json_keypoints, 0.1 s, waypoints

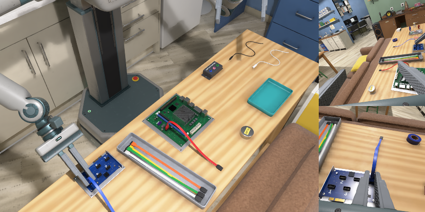R 580 -590 41, 78 0 -63, 0 -100 0, 13. L 631 40 326, 52 -80 -31, -85 -46 -23, 128. Camera 977 -720 832, -43 47 -77, 73 68 2
{"right": {"points": [486.7, -590.2, 116.1, 580.1, -574.0, 40.6, 580.1, -606.9, 40.7]}, "left": {"points": [569.3, 135.2, 363.8, 568.2, 5.2, 309.2, 694.6, 73.9, 343.7]}}

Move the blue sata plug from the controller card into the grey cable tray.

{"right": {"points": [485.5, -590.3, 139.3, 579.5, -580.6, 64.8, 579.5, -600.6, 64.8]}, "left": {"points": [568.2, 135.7, 364.4, 567.2, 5.6, 310.0, 693.6, 74.3, 344.6]}}
